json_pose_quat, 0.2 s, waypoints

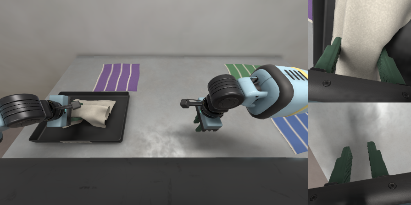R 361 -183 889, -2 0 -100, 100 1 -2, 26. L 430 343 887, 50 0 -87, -87 0 -50, 55. Base. Head 0 55. Camera 181 0 1312, 57 0 -82, 0 -100 0
{"right": {"position": [0.361, -0.183, 0.889], "rotation": [0.005, -0.704, -0.710, 0.005], "gripper": 0.026}, "left": {"position": [0.430, 0.343, 0.887], "rotation": [0.183, -0.684, 0.682, -0.181], "gripper": 0.055}, "base": [0.000, 0.000, 0.000], "head": [-0.001, 0.960]}

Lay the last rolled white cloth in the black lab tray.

{"right": {"position": [0.360, -0.183, 0.889]}, "left": {"position": [0.425, 0.343, 0.881], "rotation": [0.182, -0.685, 0.682, -0.180], "gripper": 0.045}, "head": [0.000, 0.959]}
